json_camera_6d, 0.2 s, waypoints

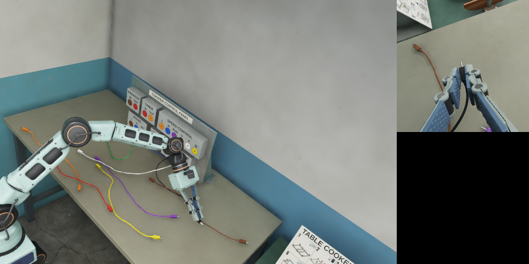R -5 319 1272, 33 94 3, -72 27 -64, 10. Base. Camera 1072, 20 -80 -57
{"arm": {"position": [-0.005, 0.319, 1.272], "rotation": [0.612, -0.191, -0.768, -0.719, 0.272, -0.640], "gripper": 0.010}, "base": [0.000, 0.000, 0.000]}

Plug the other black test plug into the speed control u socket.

{"arm": {"position": [-0.019, 0.291, 1.279], "rotation": [0.689, -0.224, -0.689, -0.603, 0.351, -0.717], "gripper": 0.000}, "base": [0.000, 0.000, 0.000]}
